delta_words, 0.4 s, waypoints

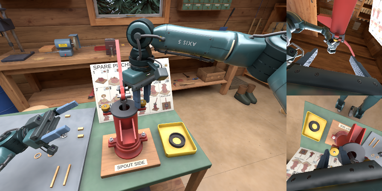R -3 264 350, 1 100 0, -69 0 -73, 33. L -231 284 302, 90 -41 18, -19 0 98, 104. Base. Head -11 34. Camera 509, 0 57 82, 100 0 0

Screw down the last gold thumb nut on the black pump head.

R up 1 close 33 L right 0 B500500500 E500500
